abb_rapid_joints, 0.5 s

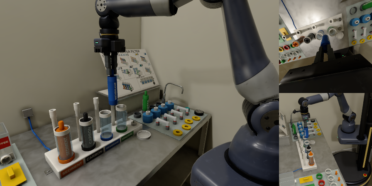R joints -35 33 56 0 91 17, 482 290 315, 0 0 -100, 29 -96 0, 15. Torso joints 453. Base. Camera -82 498 418, 82 -49 -31, -51 -86 1
MoveAbsJ [-34.5,33.3,55.9,-0.1,90.9,17.4], vmax, fine, tool0;
g_MoveTo 14.6;
Set_torso [452.6];
Set_base [0.0,0.0,0.0];

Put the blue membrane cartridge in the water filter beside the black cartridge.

MoveAbsJ [-38.1,37.0,52.7,0.1,90.2,21.0], vmax, fine, tool0;
g_MoveTo 0.0;
